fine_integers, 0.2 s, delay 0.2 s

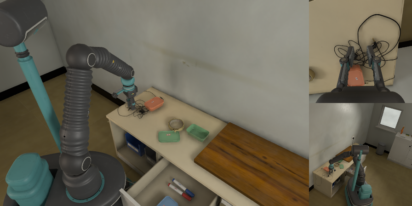R 264 456 459, 0 0 -100, -56 83 0, 30. Camera 399 -596 1282, 0 79 -61, 100 -4 -4
26367,45556,45919,-9186,30035,40,3000

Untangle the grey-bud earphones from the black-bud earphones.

25098,44170,44379,-12043,29036,30,3000
